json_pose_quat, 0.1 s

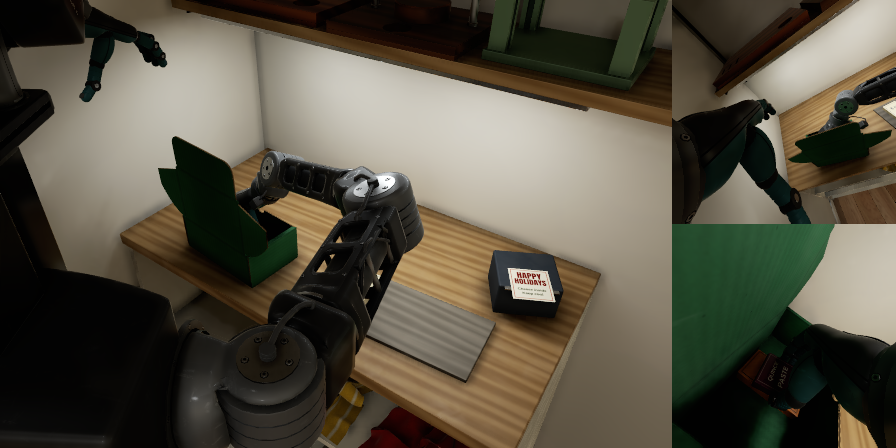R 654 -64 41, -6 7 -100, 50 87 3, 51, tips 15 12 124, 21 78 125, 4 78 126, -12 78 121. L 560 65 429, 0 0 -100, -91 40 0, 96, tips 15 36 106, 21 -130 107, 4 -130 108, -13 -130 104. Base. Camera -278 -326 778, 80 4 -60, 5 -100 0
{"right": {"position": [0.654, -0.064, 0.041], "rotation": [0.038, -0.256, -0.966, -0.027], "gripper": 0.051, "thumb": [0.015, 0.012, 0.124], "index": [0.021, 0.078, 0.125], "middle": [0.004, 0.078, 0.126], "ring": [-0.012, 0.078, 0.121]}, "left": {"position": [0.560, 0.065, 0.429], "rotation": [0.000, -0.546, 0.838, -0.002], "gripper": 0.096, "thumb": [0.015, 0.036, 0.106], "index": [0.021, -0.130, 0.107], "middle": [0.004, -0.130, 0.108], "ring": [-0.013, -0.130, 0.104]}, "base": [0.000, 0.000, 0.000]}

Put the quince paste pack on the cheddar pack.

{"right": {"position": [0.655, -0.064, 0.041], "gripper": 0.017, "thumb": [0.014, 0.034, 0.121], "index": [0.021, 0.066, 0.124], "middle": [0.004, 0.070, 0.124], "ring": [-0.012, 0.075, 0.121]}, "left": {"thumb": [0.015, 0.037, 0.106]}}
